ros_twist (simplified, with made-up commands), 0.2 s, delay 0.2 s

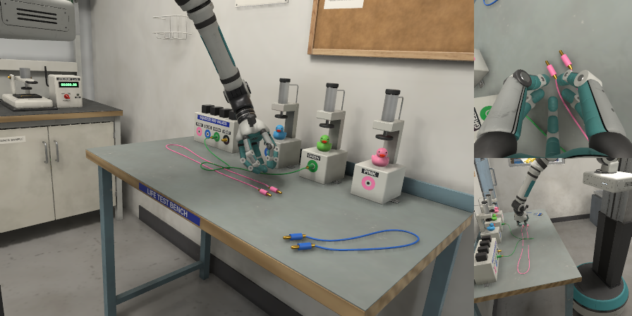R 598 -335 65, -15 -58 -80, 20 77 -60, 30, tips 0 -23 147, 22 -7 147, 14 19 147, -14 19 147, -22 -7 146. Base. Camera -247 -849 358, 78 57 -27, 60 -79 7

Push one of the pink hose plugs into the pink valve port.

twist: {linear: {x: -0.018, y: -0.056, z: -0.057}, angular: {x: 0.00, y: 0.00, z: 0.00}}
gripper: {position: 0.030}
thumb: {thumb_x: 0.000, thumb_y: 0.000, thumb_z: 0.000}
index: {index_x: 0.000, index_y: 0.000, index_z: 0.000}
middle: {middle_x: 0.000, middle_y: 0.000, middle_z: 0.000}
ring: {ring_x: 0.000, ring_y: 0.000, ring_z: 0.000}
little: {little_x: 0.000, little_y: 0.000, little_z: 0.000}
cmd_vel: {linear: {x: 0.000, y: 0.000}, angular: {z: 0.00}}
